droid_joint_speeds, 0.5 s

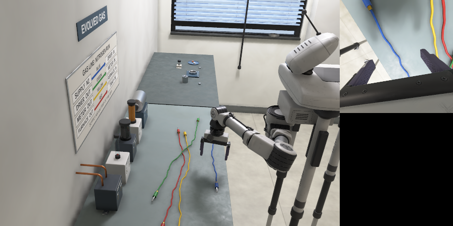R joints -82 101 73 139 -107 -94 -136, 543 69 925, 3 6 -100, 98 -21 1, 110. Torso joints 562. Base. Camera 688 1364 1812, 5 -89 -46, -100 -7 2

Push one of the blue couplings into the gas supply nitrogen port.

[-0.21, 0.25, 0.14, 0.06, 0.33, -0.10, -0.01, 0.00, -0.002, 0.000, 0.000, 0.000]
